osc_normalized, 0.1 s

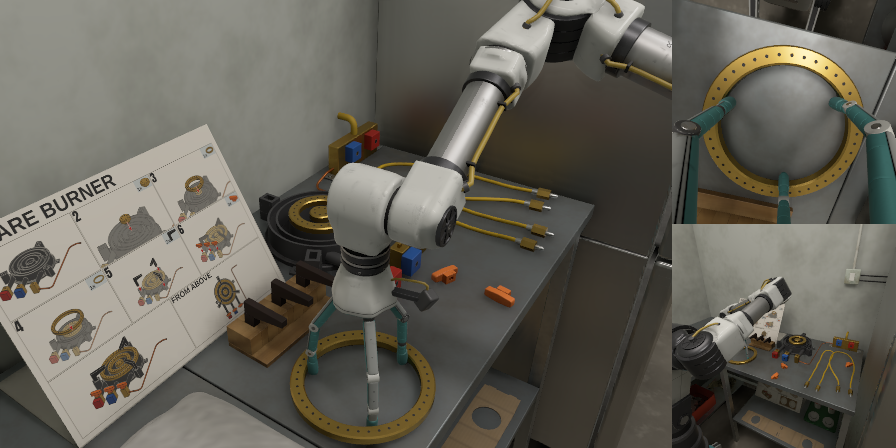R 503 82 839, 1 -1 -100, 30 95 0, 136, tips 0 -77 205, 64 36 206, -64 36 206. Base. Camera 175 614 1489, 48 -69 -53, -82 -57 0

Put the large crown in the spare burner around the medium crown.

[-0.004, -0.016, 0.096, 0.000, 0.000, 0.000, -1.00, 0.000, 0.000, 0.000, 0.000, 0.000, 0.000, 0.000, 0.000, 0.000, 0.000, 0.000, 0.000]
